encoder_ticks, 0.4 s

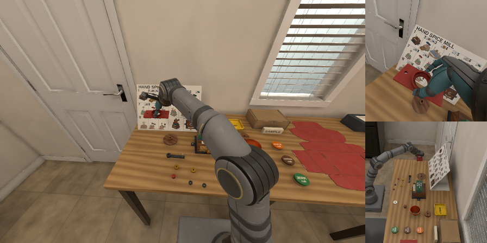R joints -26 17 9 70 -6 50 41, 512 323 234, -1 41 -91, 100 5 1, 33, tips 12 7 105, 13 67 105, 6 38 53. Torso joints 447. Base. Camera 25 165 571, 78 5 -63, 6 -100 0
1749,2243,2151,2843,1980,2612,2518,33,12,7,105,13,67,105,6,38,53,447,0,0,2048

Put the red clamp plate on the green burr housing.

1789,2233,2148,2751,2017,2718,2470,18,13,21,104,14,54,103,6,38,53,447,0,0,2048
